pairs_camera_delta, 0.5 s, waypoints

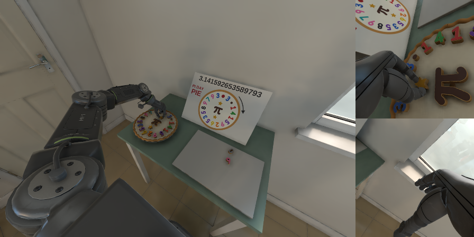R 528 102 269, 0 72 69, 57 -57 60, 81, tips 13 -10 103, 18 89 104, 3 90 105, -11 90 102, -24 88 86. L -105 -14 786, 0 72 69, -100 0 0, 4, tips 14 -27 105, 13 -50 106, 6 -37 56, -8 -34 50, -18 -34 45. Base. Camera 588, 0 -72 -69

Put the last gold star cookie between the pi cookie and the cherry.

R: position x=+0 y=+0 z=+0 | L: position x=+0 y=-2 z=-2 grip=+6 thumb thumb_x=-1 thumb_y=+4 thumb_z=+0 index index_x=+0 index_y=-4 index_z=+0 middle middle_x=+0 middle_y=+0 middle_z=+1 ring ring_x=+0 ring_y=+0 ring_z=+0 little little_x=+0 little_y=+0 little_z=+0 | base forward=+0 left=+0 turn_left=+0.0
